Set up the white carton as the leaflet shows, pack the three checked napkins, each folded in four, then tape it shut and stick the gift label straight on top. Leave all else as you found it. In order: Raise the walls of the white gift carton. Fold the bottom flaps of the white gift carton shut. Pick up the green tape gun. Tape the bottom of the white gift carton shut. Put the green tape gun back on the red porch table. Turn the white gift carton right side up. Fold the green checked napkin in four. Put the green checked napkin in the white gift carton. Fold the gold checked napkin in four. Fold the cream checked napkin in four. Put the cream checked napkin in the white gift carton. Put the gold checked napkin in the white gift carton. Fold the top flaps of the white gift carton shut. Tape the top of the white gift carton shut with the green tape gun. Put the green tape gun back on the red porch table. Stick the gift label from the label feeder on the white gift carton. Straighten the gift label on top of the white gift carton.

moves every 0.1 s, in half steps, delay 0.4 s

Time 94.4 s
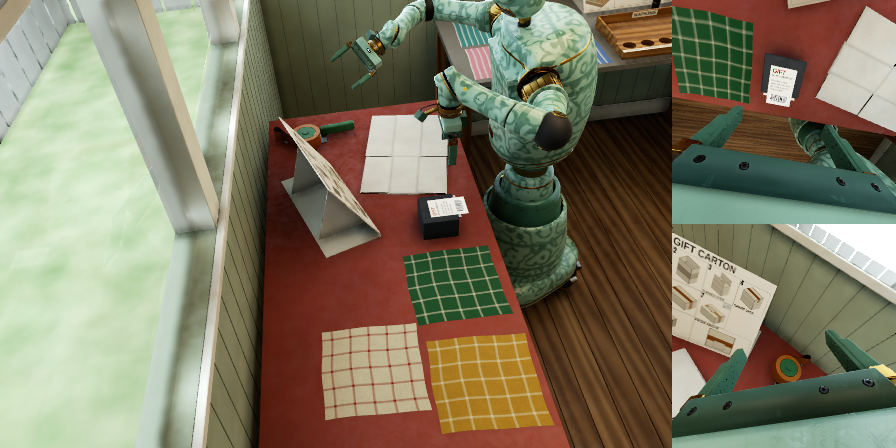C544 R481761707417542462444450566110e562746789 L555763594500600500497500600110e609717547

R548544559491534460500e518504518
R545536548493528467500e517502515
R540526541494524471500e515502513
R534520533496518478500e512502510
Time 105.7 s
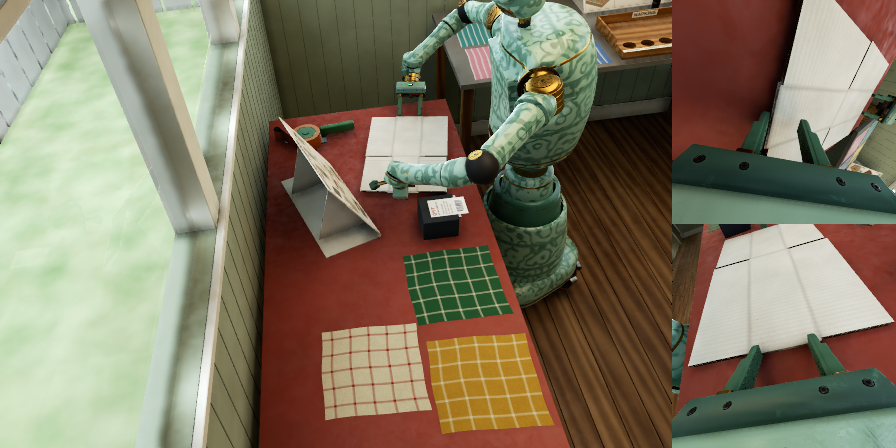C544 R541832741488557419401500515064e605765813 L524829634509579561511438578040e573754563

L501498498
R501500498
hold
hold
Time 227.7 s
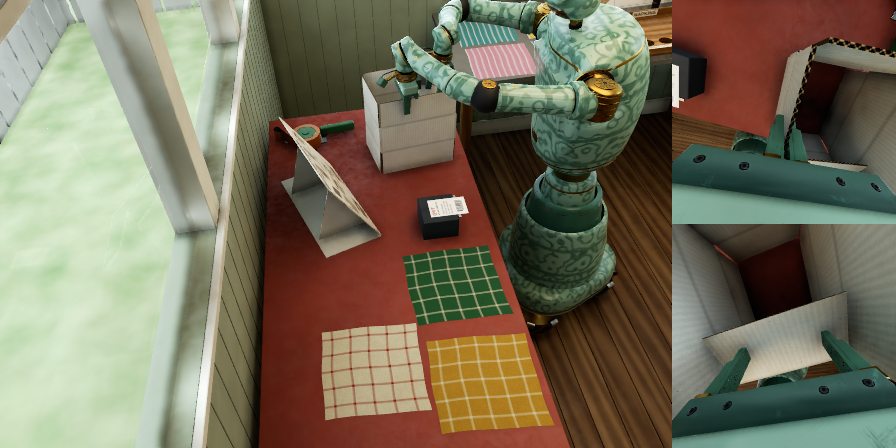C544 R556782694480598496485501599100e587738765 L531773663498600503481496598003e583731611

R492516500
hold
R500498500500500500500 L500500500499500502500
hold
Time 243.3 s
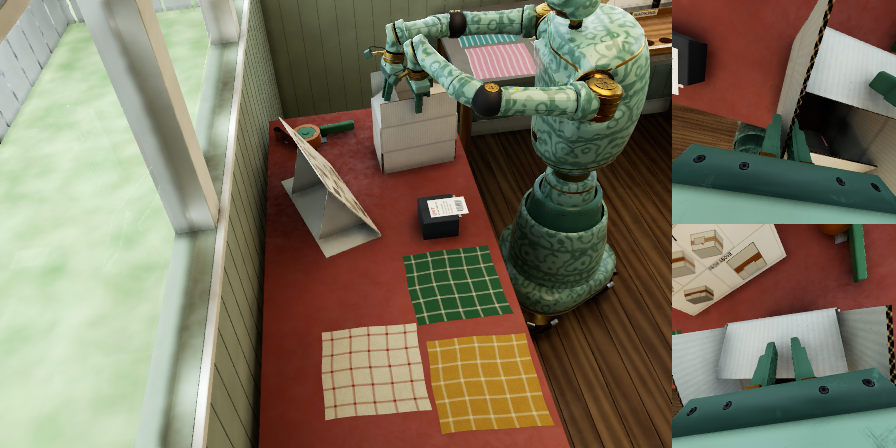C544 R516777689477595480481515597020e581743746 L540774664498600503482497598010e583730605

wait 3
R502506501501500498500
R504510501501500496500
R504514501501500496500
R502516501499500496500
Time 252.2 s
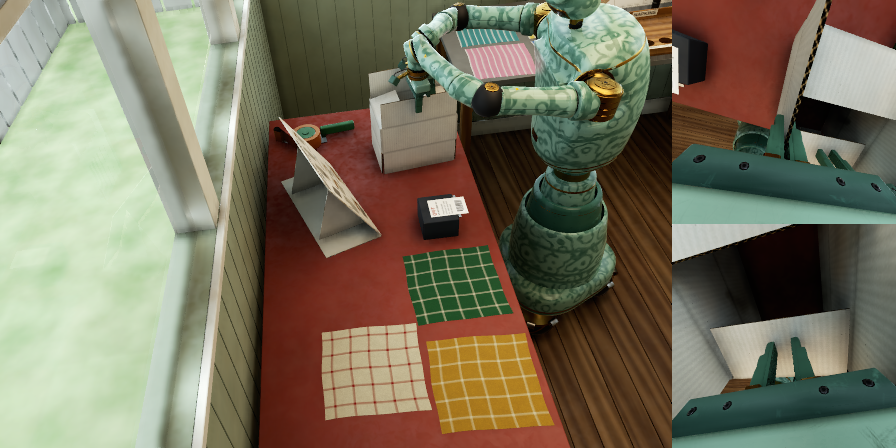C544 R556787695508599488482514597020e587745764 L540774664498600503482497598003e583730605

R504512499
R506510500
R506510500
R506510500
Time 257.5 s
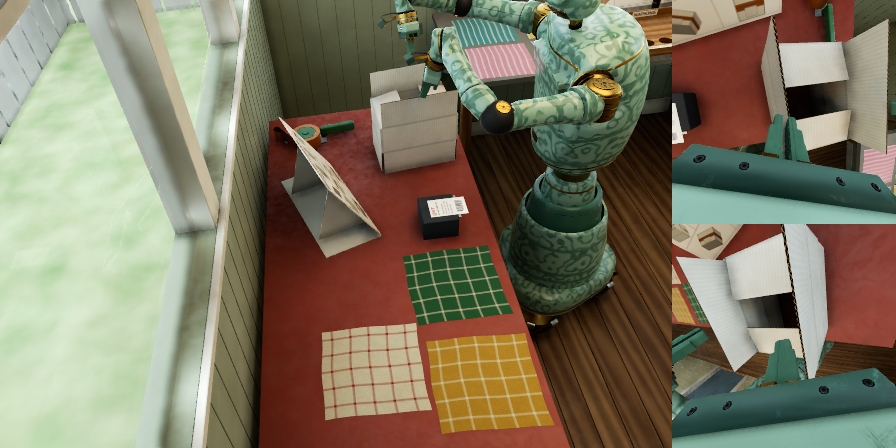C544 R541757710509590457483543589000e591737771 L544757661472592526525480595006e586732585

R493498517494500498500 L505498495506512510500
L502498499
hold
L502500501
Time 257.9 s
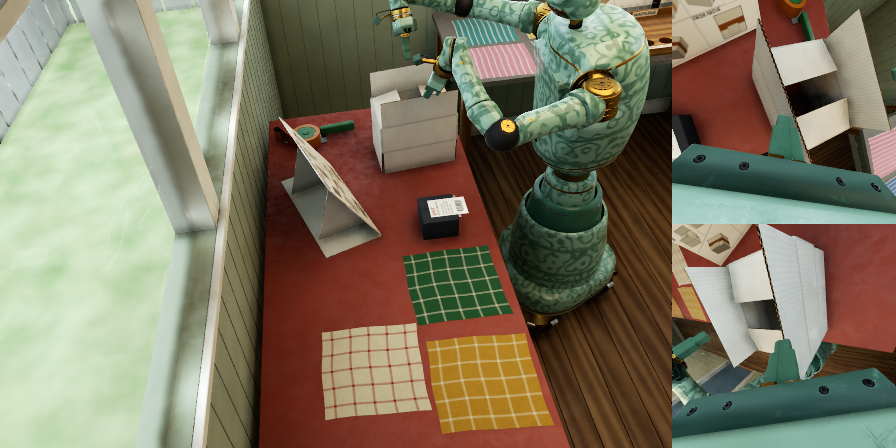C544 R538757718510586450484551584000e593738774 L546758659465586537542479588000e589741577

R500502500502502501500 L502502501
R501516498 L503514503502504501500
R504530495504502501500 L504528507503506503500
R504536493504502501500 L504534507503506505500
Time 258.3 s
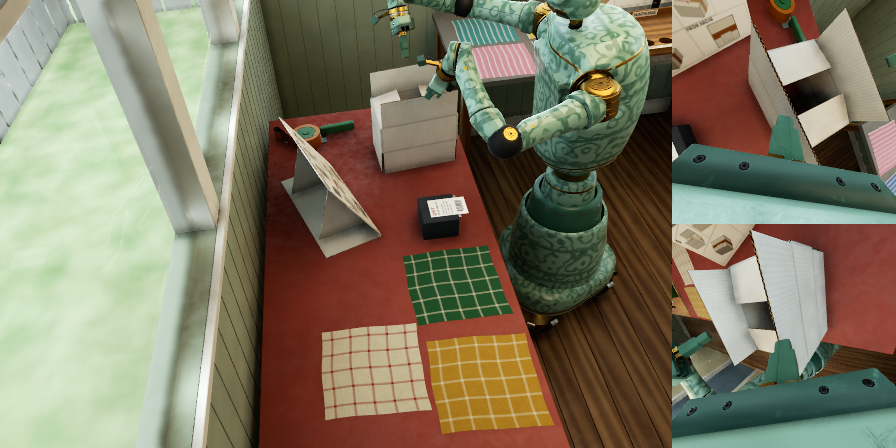C544 R537757720511584447484554583000e593739774 L547757659463583541548479585000e590744575

R502538492504502501500 L506534508503506505500
R502536492504502501500 L506532508503506505500
R504534493504502501500 L504530507501506504500
R503520497 L503518503501504502500
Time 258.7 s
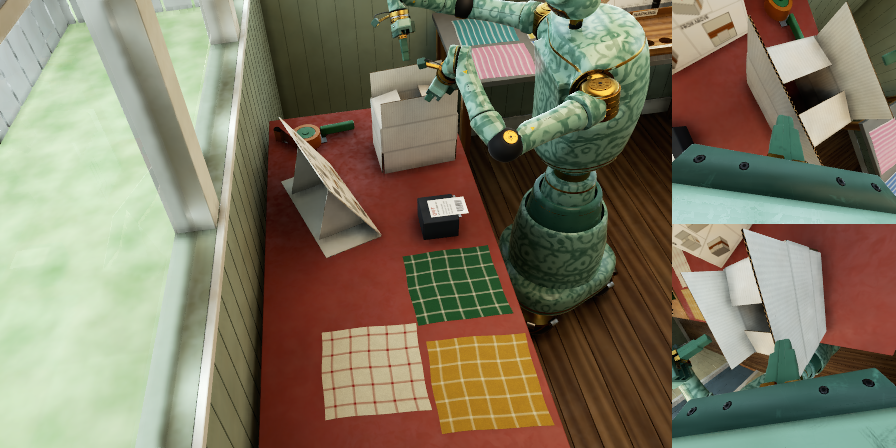C544 R537761719510585449485552584000e593741774 L547761659464583543550478584000e590747575

hold
L502500501
hold
hold
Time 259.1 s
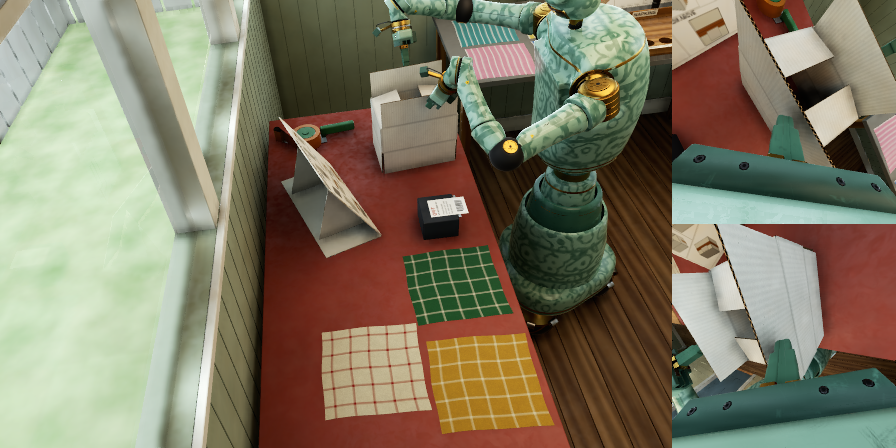C544 R537769717508587451486550586000e594745775 L548768661463581546555479581000e592754574

hold
L502498499
L502496499
hold
hold
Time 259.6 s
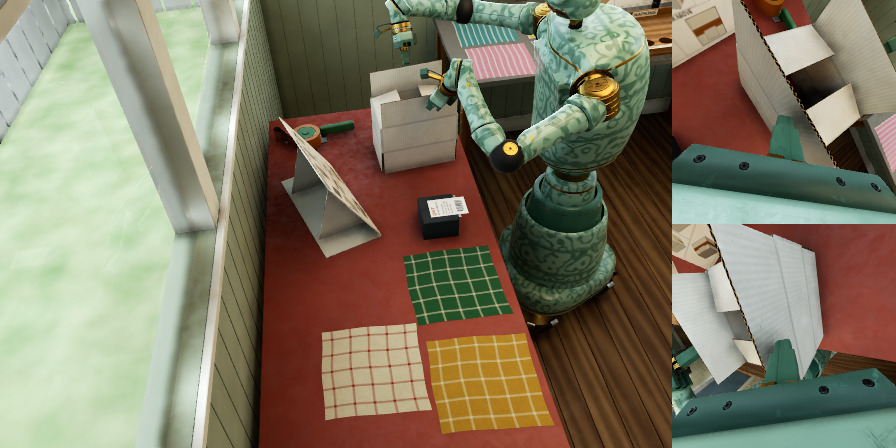C544 R537770717508587451486550586000e594746775 L548769661463580547555479581000e592755574

hold
R503500497 L501500502
R502500492 L500500508
R503498490 L499498510499500502500
R503498488 L499498510
R503498488 L499498512
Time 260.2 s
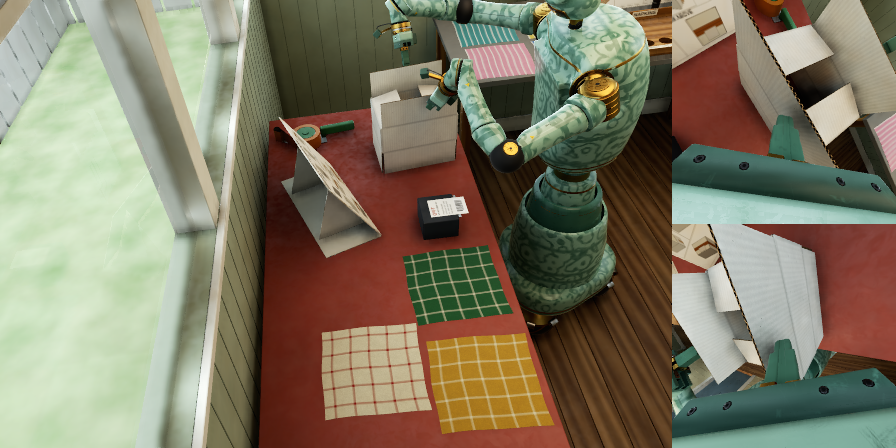C544 R537770717508587451486550586000e594746775 L549769661463580547555479581000e592755574

R503498488 L499498512
R503498488 L499498512
R506498487 L501498513
R506498487 L501498513
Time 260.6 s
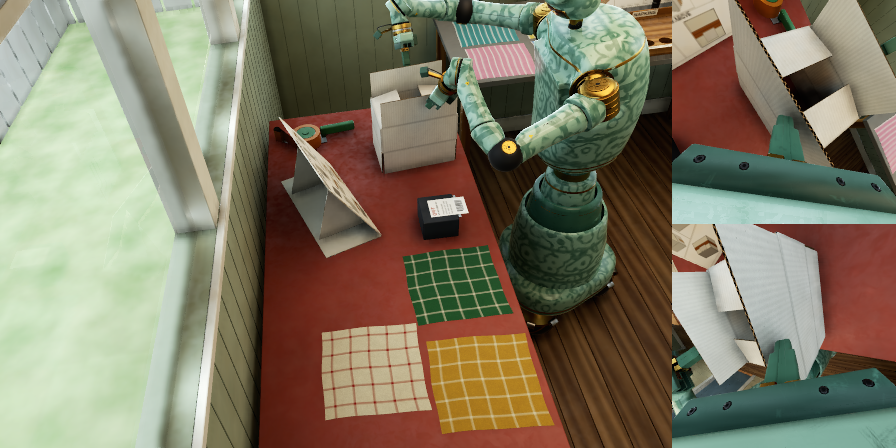C544 R537770716508587451486549586000e594746775 L548769663462580546555479581000e591755575

R503498488 L501498513
R503500488 L498500514
R504500485 L499500516
R502498501498500499500 L502498499500500500500
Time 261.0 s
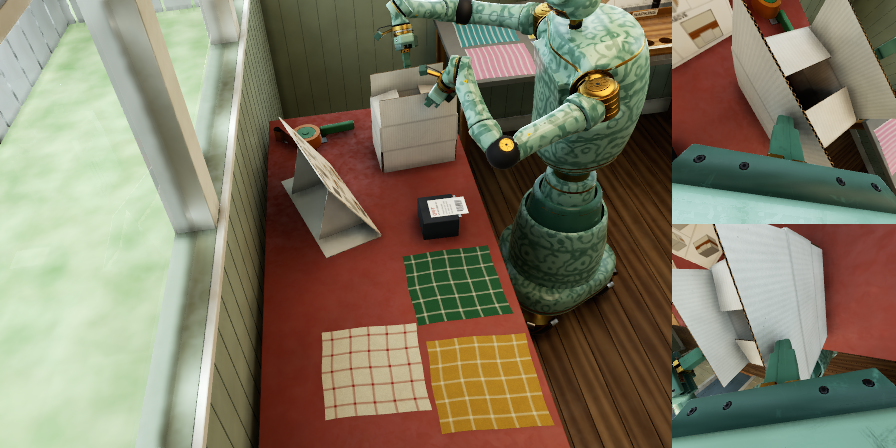C544 R538770713508587451486549586000e593746774 L548769665462580546555479581000e590754578

R502496501
hold
hold
hold
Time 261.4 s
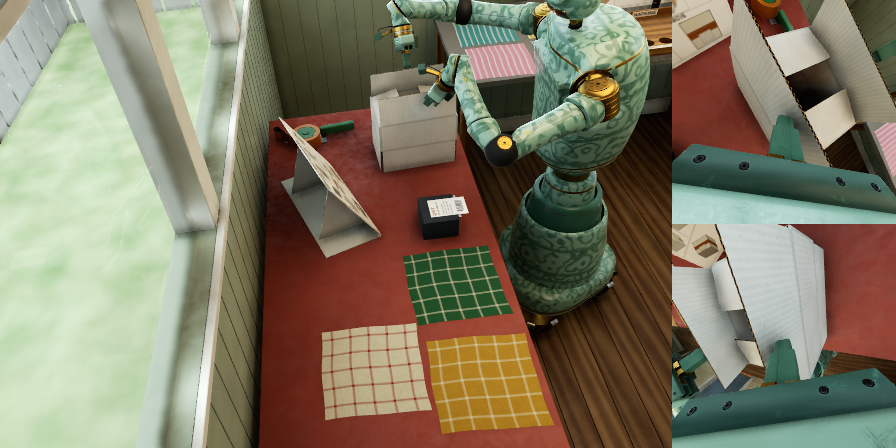C544 R538770713507588452487548587000e593746774 L547769667462581545555480581000e589754579

hold
R503498503496498501500 L504496495504500501500
R502498509 L505494489
R501498511498498501500 L506492487
R501496511498496501510 L506492487502502501500
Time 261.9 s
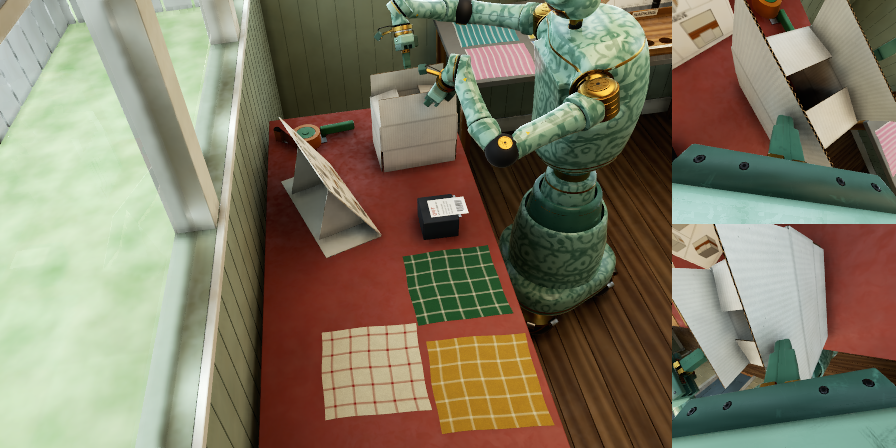C544 R538770713508587452487549586000e593745774 L547769666462581545555480581000e590754578

R499486510501488502507 L503496490
R500476506505480505510
R499472504506476508500
R498470506506476508505
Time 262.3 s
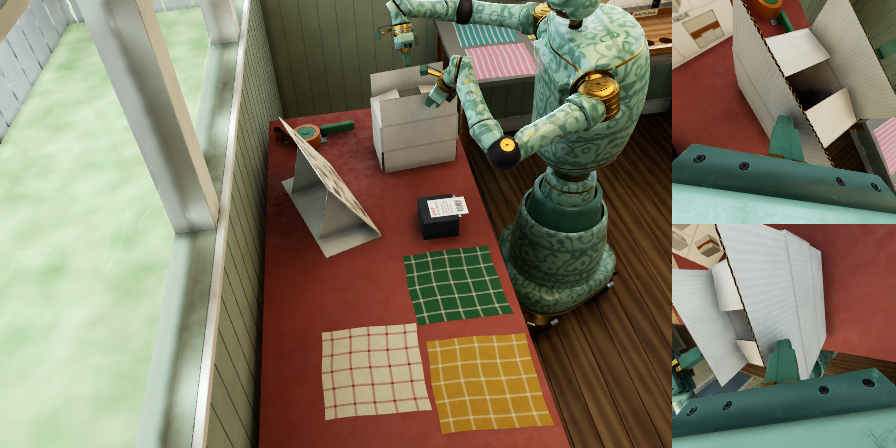C544 R538770715508586450486550585000e594746775 L548768664462580546555479581000e591754576

R499470504506476508500
R501472504506476508505
R500472506506476508500
R499472504506476508509
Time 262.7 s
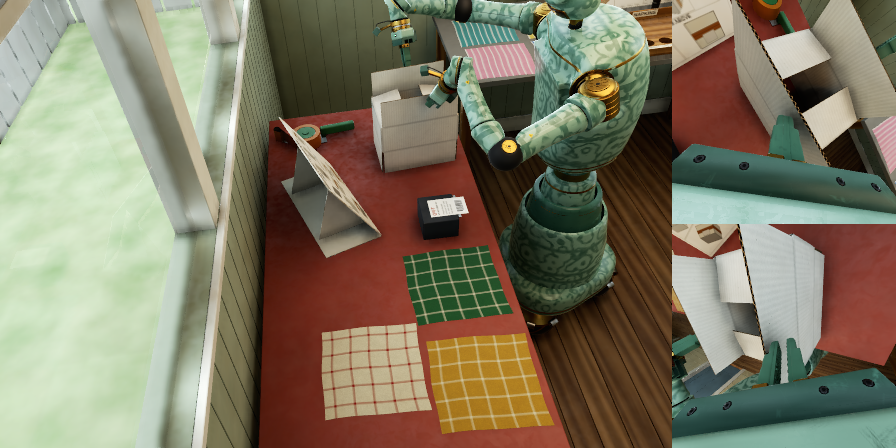C544 R537766716511588454472547584010e592742773 L548768663462580547555479580000e591754575

R499482498508474508500
R501492490508472508508
R501496488506470510500
R501496488506470510508
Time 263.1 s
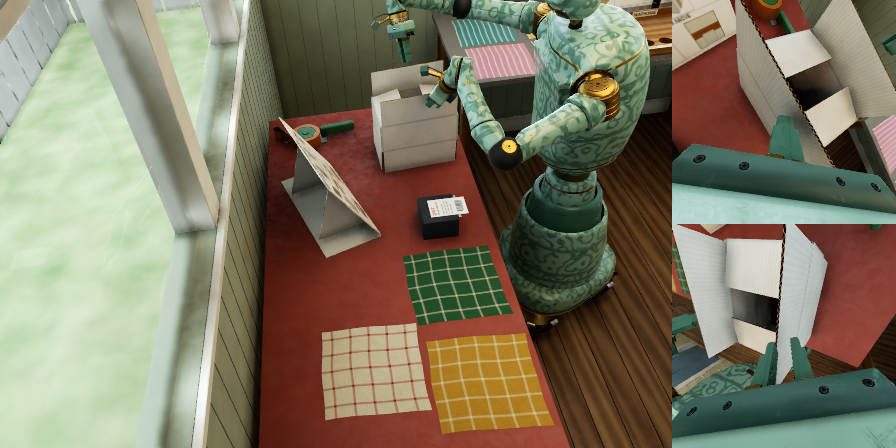C544 R537759718514591460454542579019e590737769 L548768663462580547555479580000e591754575

R501498488507472510500e492484483
R501498488507472510509e496482486
R501496490508470508500e498482485
R499496487506470508508e495480482
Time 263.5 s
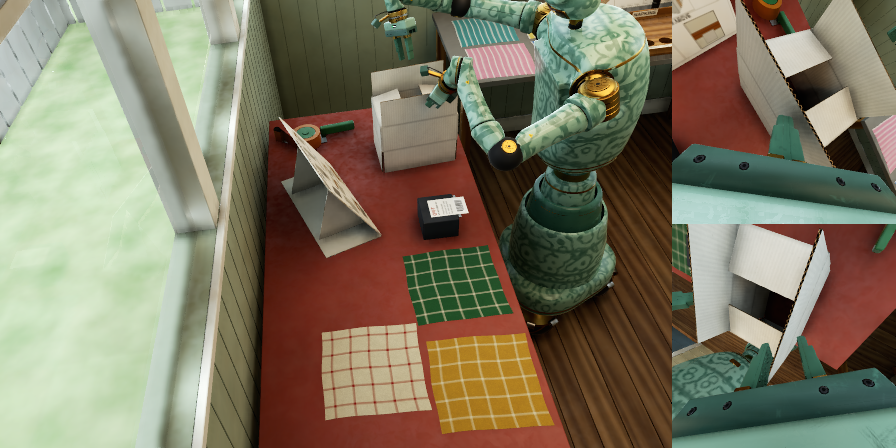C544 R537757716516593468436534569036e588734764 L548768663462580547555479580000e591754575

R499496487506470510500e494486484
R499498489507470510508e497488487
R501496488507470510500e497486487
R501496488506472508510e497488487
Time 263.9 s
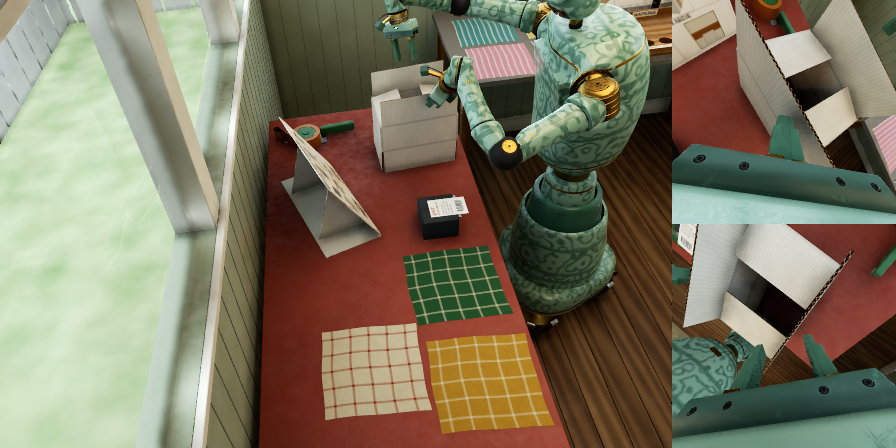C544 R537757714515596476420526554053e586730761 L548768663462580547555479580000e591754575

R501502484506472508500e497494487
R502508480506470510509e494498486
R504508478506470510500
R504508478507470510510
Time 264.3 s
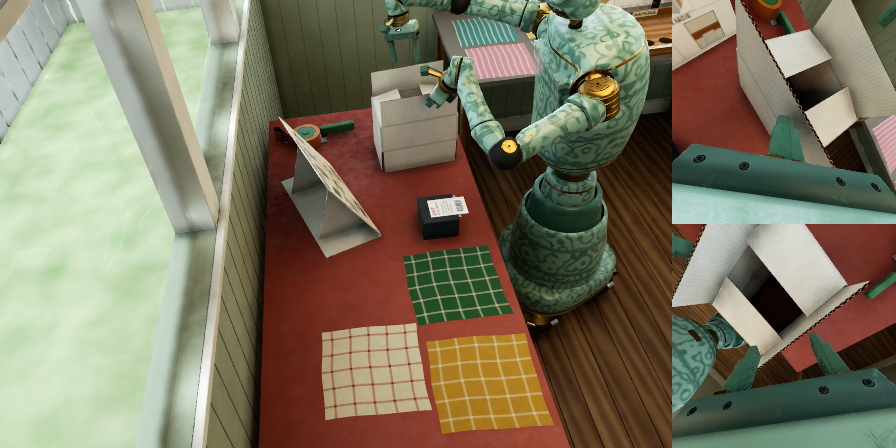C544 R536756711513598485408518534069e585727757 L548768663462580547555479580000e591754575

R502510478507470510500
R502510478506472508509e496498486
R502510478506470508500
R504512480506472510500
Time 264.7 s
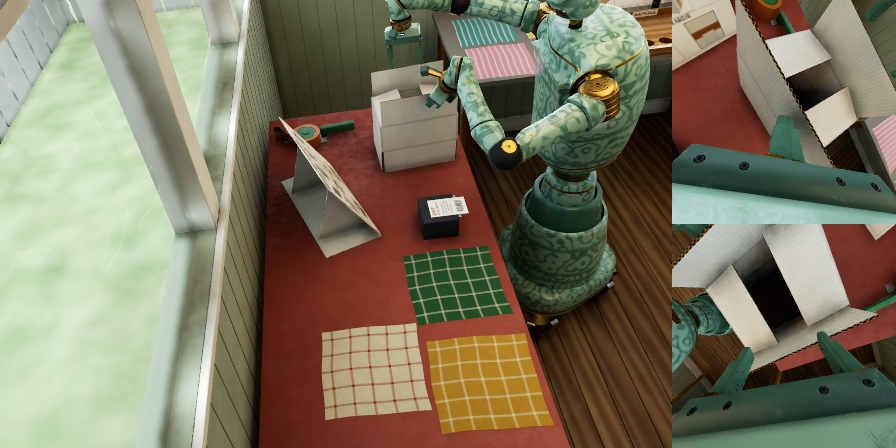C544 R536757707509599492401510513088e585726755 L548768663462580547555479580000e591754575

R503530488503484505500
R501546496
R500556500500500500500
R500556500
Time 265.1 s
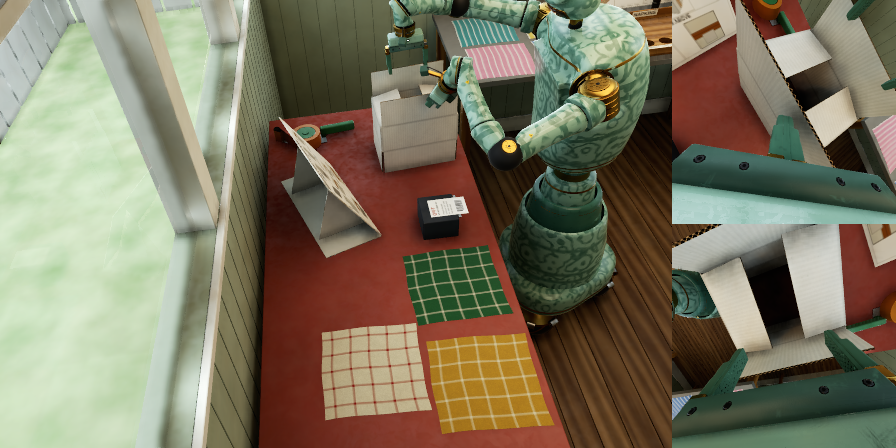C544 R536760702504600498401503490107e583727751 L548768663462580547555479580000e591754575

R502554501
R502550501
R500532500
hold
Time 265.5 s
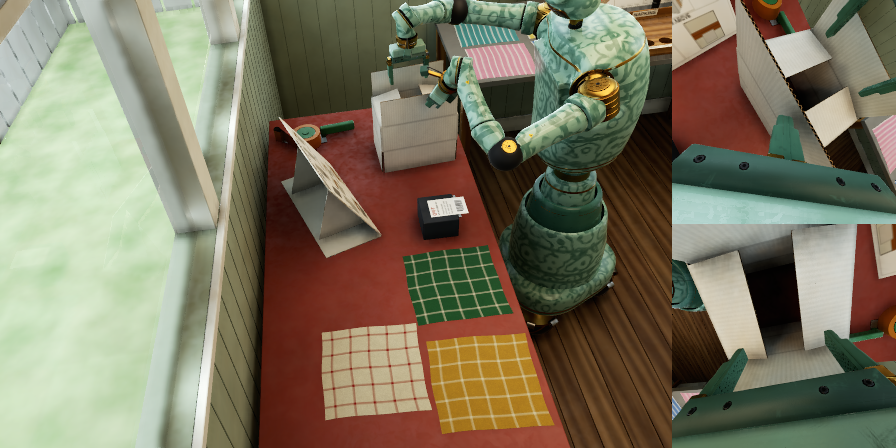C544 R537769700501600500402501483107e583734752 L548768663462580547555479580000e591754575

hold
R502498501
R502500501
R502504501
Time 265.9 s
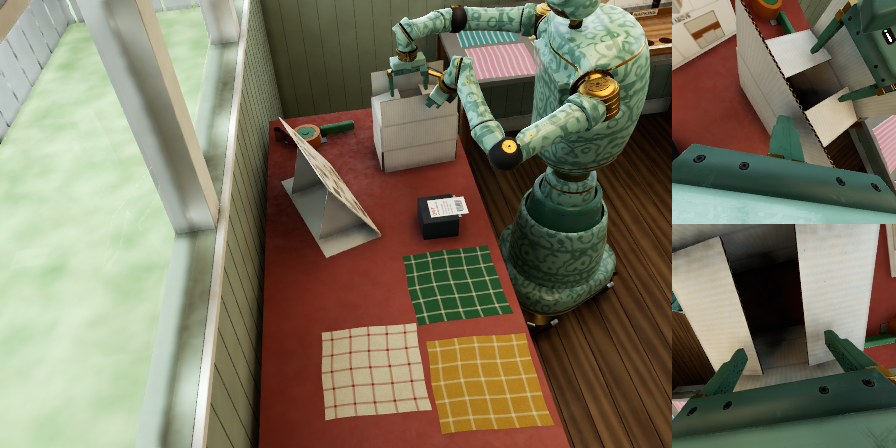C544 R537779700501600500402501483107e583742753 L548768663462580547555479580000e591754575

R501508502
R501510502
R502510501
R502510501
R501510502
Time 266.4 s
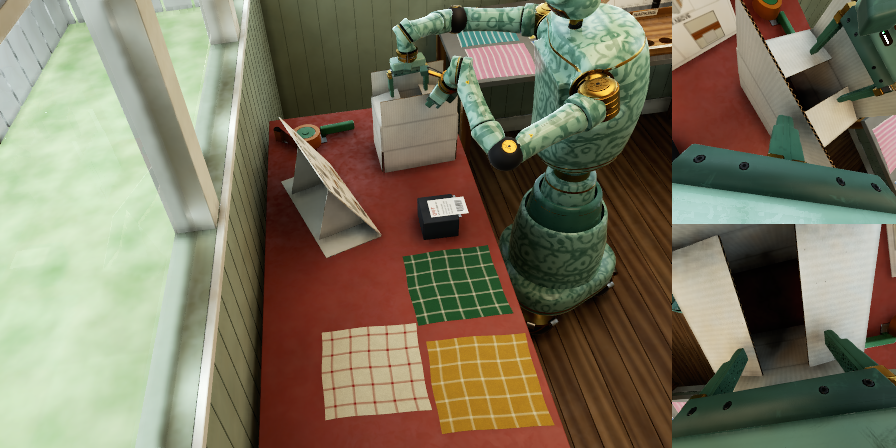C544 R537780700501600500402501483107e583742753 L548768663462580547555479580000e591754575

R503510503501502502500e501516502
R503510503
R501512502
R501510502
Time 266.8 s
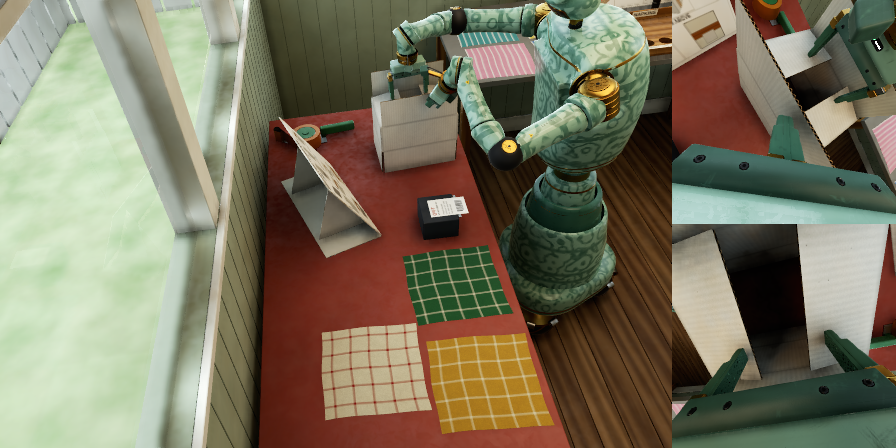C544 R537782700501600500402501483107e583744753 L548768663462580547555479580000e591754575

R501510502
R502512501
R502512501
R501512502
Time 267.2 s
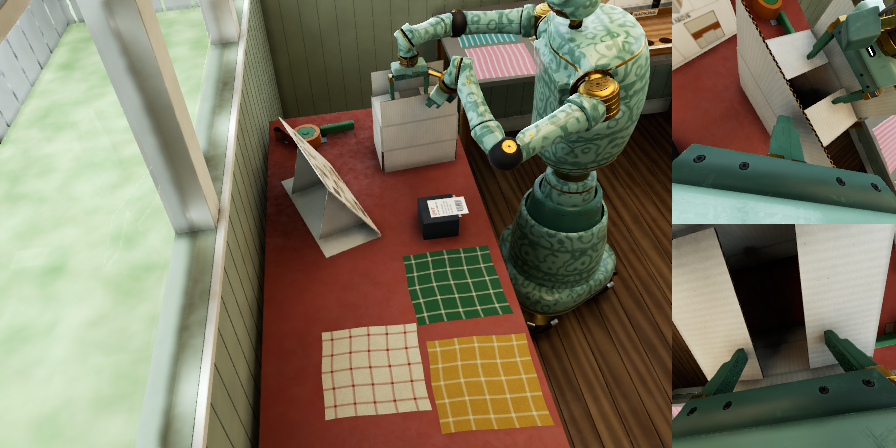C544 R537785701500600500401500484107e583747754 L548768663462580547555479580000e591754575

R501510502
R503512503
R503510503
hold
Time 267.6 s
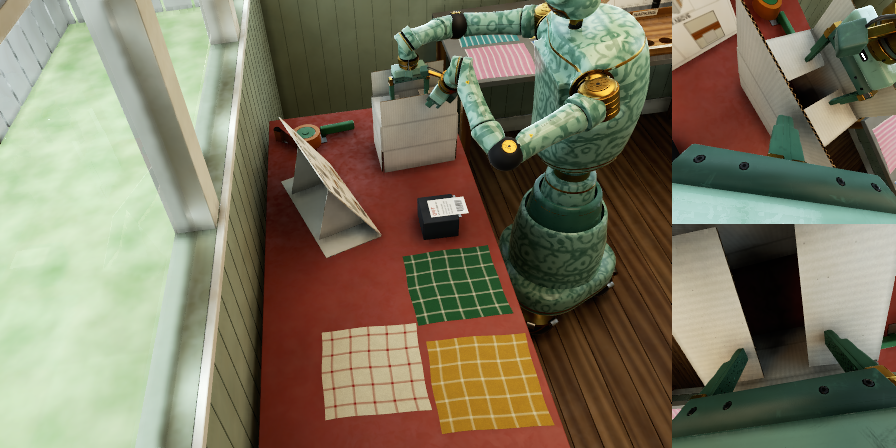C544 R537787701500600500401500484107e583748754 L548768663462580547555479580000e591754575

hold
hold
L501498504
L501498511
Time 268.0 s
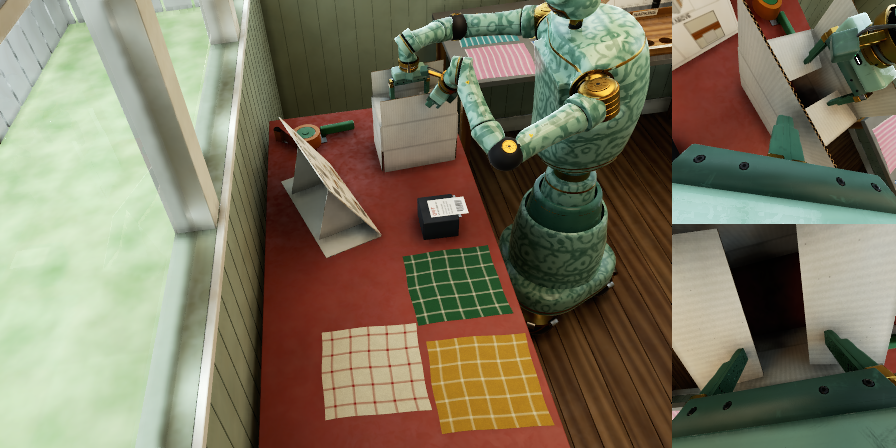C544 R537789702500600500401500484108e584750755 L548768663462580547555479580000e591754575

L501498513
L501500511498500499500
L499500510
L501502513
L501502513
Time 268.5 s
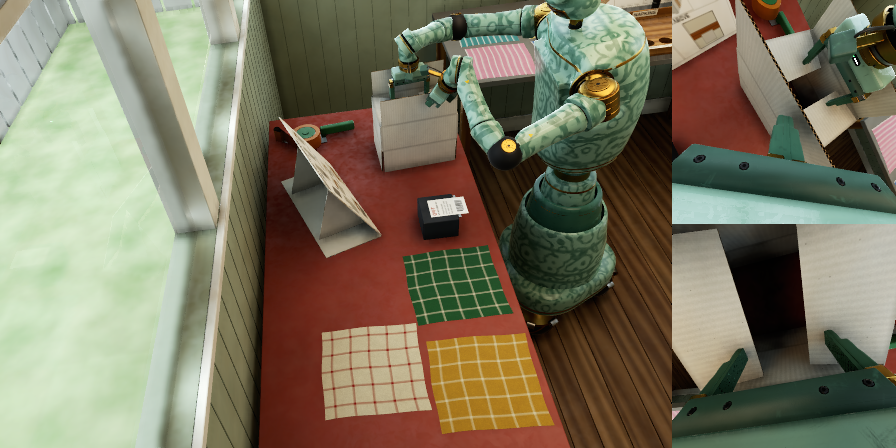C544 R537789702500600500401500484107e584750755 L548768664462580547555479580000e591754576

L499502512
R501500498 L499504512
L499504512
L499506512500500500500
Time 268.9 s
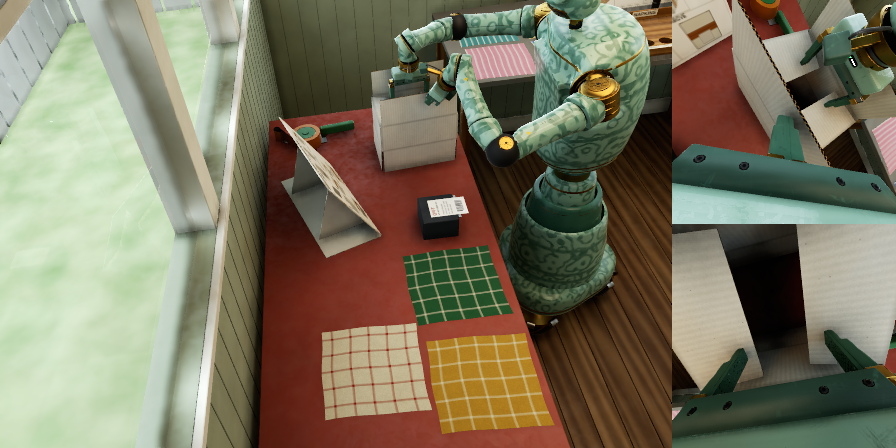C544 R537789702500600500401500484107e584750755 L548768666462580546555479581000e590753578

L499506512
L498508514
L498508514
L499510512
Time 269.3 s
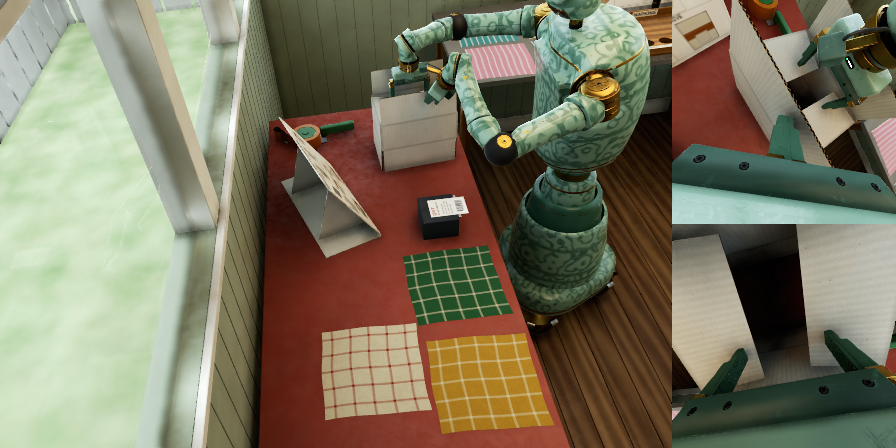C544 R537789702500600500401500484107e584750755 L548768668462580547555479581000e589753580

L499510512
L499510512
L499510512
L498510514
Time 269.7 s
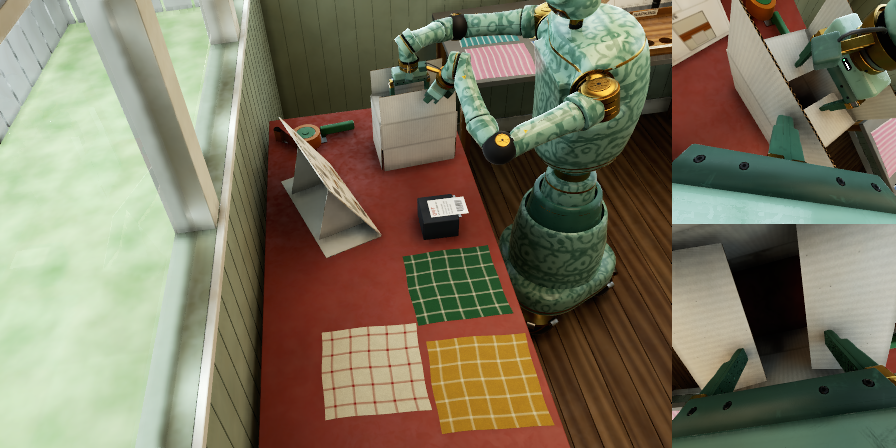C544 R537789702500600500401500484107e584750755 L547769671462580547555479581000e588754582

L498510514
L499510512
L499512512
R500502500500500500500 L497512512
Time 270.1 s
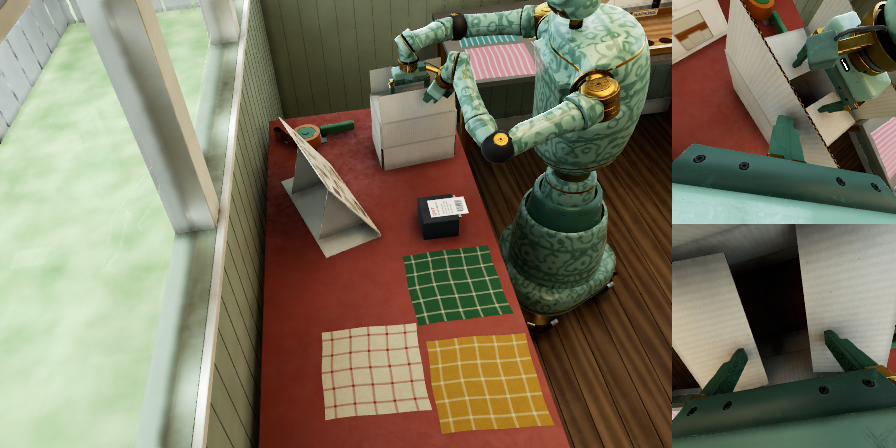C544 R537789702500600500401500484107e584750755 L547770673462580547555479581000e588754584

L499514512
L499514512
L498514514
L498516514
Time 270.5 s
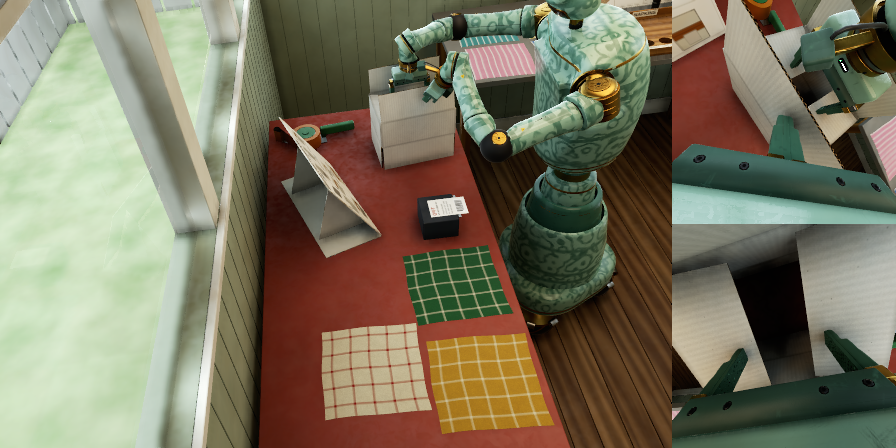C544 R538789702500600500401500484107e584750755 L547771675462580547555479581000e587755585

L499516512
hold
hold
hold
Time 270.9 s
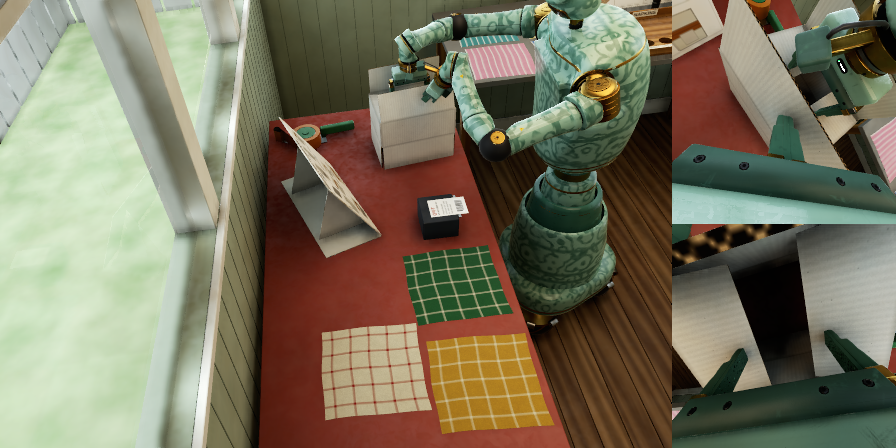C544 R537789702500600501401500484107e584750755 L547772677462580547555479581000e587755587

R500498500 L500512508
R500496500 L499514512
R499494502 L499516512
R499494502 L499514512497500497500
R500494500 L499514512
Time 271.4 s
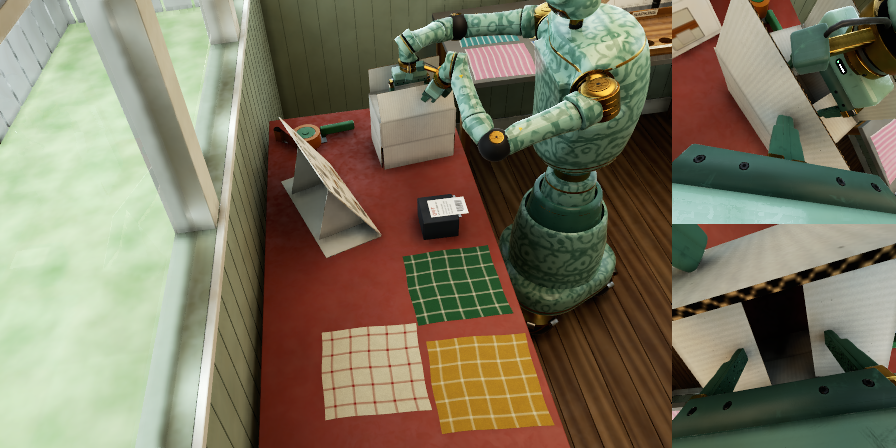C544 R537789702500600501401500484107e584750755 L546772678461579547555479581000e587756588

R500490500 L499514512
R499480504 L499512510
R499466510 L498512508
R499460512 L498512508
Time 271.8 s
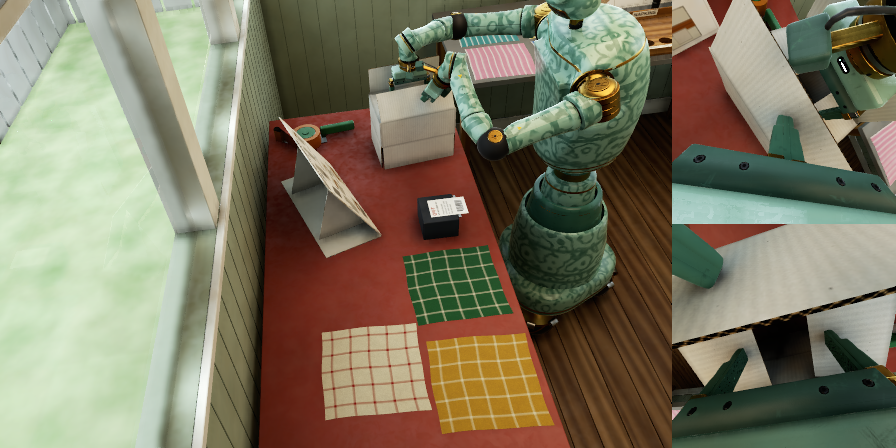C544 R537788702500600501401500484107e584749755 L546774680462580547555479581000e586756590

R499460512 L498512508
R497462512 L498512506
R497462512498500499491 L498512506
R496462513496500499500 L498512506
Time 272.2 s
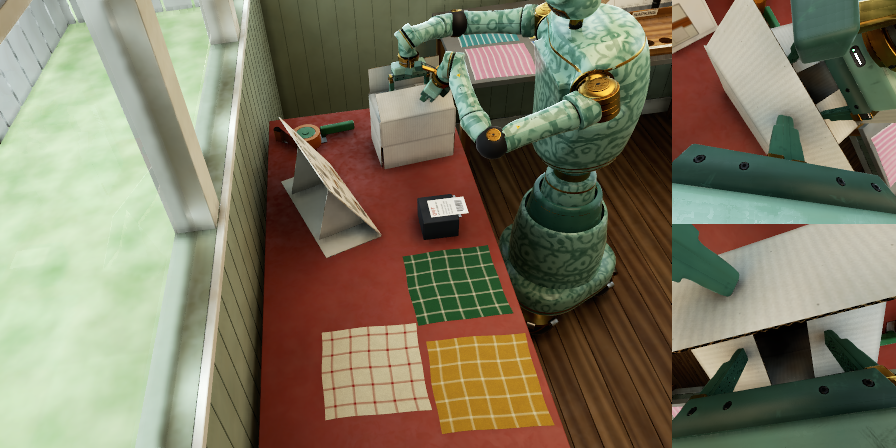C544 R537784702500600501401500484107e584746755 L546775682462580546555479581000e586756592

R494462515494500500490 L498512506
R491462516492500500500 L498512506
R491462516492498498491 L498512508
R491462516492500498500 L498512508
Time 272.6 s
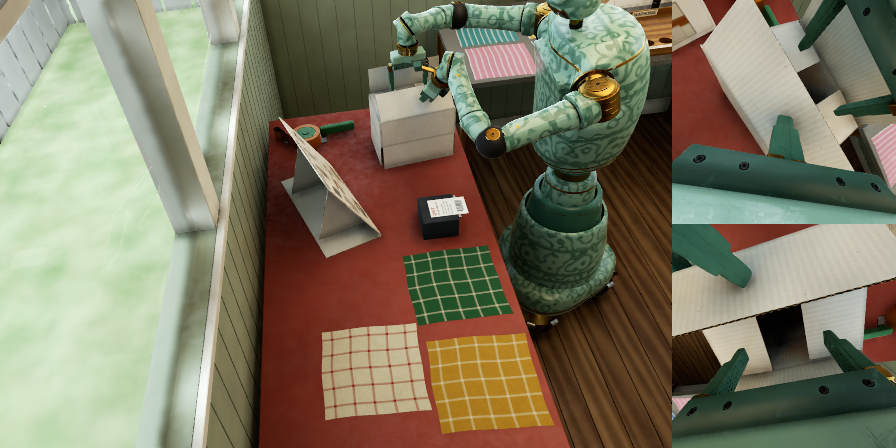C544 R537775705500600500401500484098e584740756 L545776683462580546555479581000e586757593

R491462516492500500490 L498512506
R491460516492500500500 L498512506
R491464518490500497489 L498512506
R490480526486498498500 L498514506
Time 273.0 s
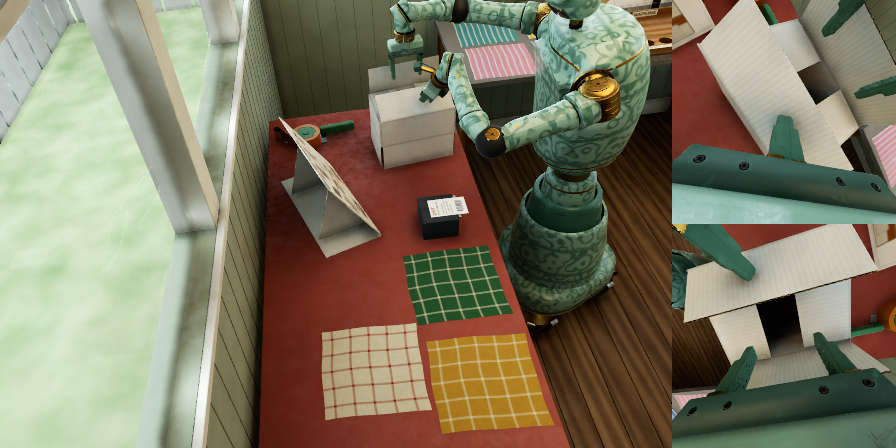C544 R535767708501600495401500483079e585735758 L545776684462580546555479581000e586757594

R488494536480498496489 L498514506
R486500542478498496500 L498516506
R486500542478498496488 L498514506
R487500540478500496500 L498514506
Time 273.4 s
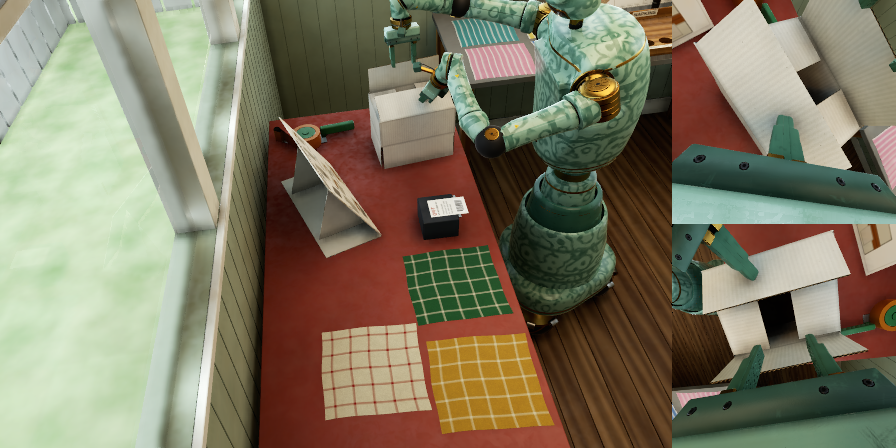C544 R533758712502599488401500483058e586730759 L545777685462580546555479581000e586758595

R488500536480500496500e507520512 L498514506
R491500524488500499500
L499510502
hold
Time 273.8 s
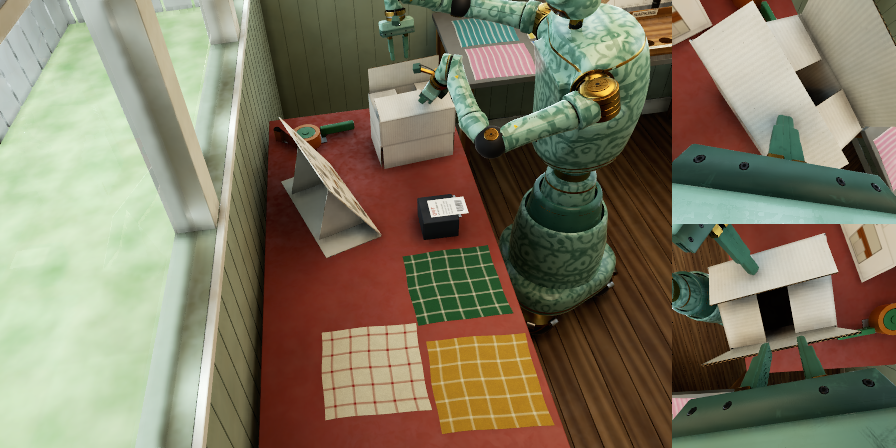C544 R530757720505596473402500482035e587733764 L545779686462580546555479581000e586759595

hold
hold
hold
L499508502
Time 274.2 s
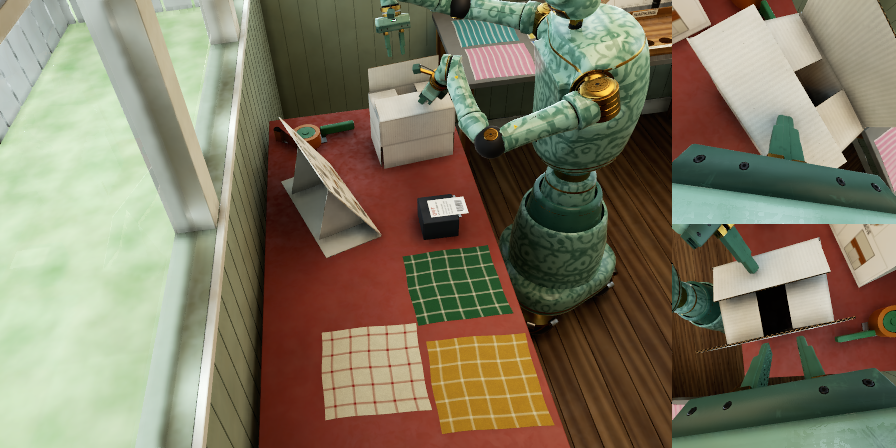C544 R529757726507593463402500482035e588736766 L545780687462580546555479581000e586759596

R498500501
hold
hold
hold
R500502500500500500497 L499508502
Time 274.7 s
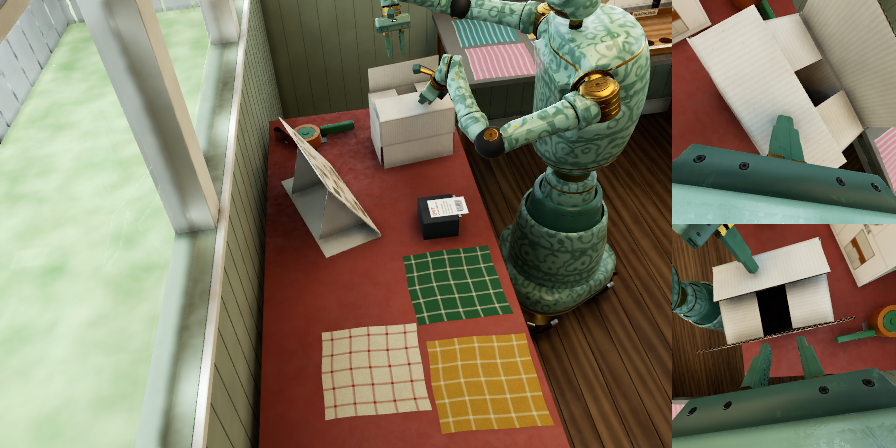C544 R529757725507593464402500482035e588736766 L545780687462580546555479581000e586759596

R500508500498500499500 L499510502
R500510500 L499512502
R499510502498498499500 L499512502
R499512502498498499497 L499512502
R500512500496500499500 L499512502
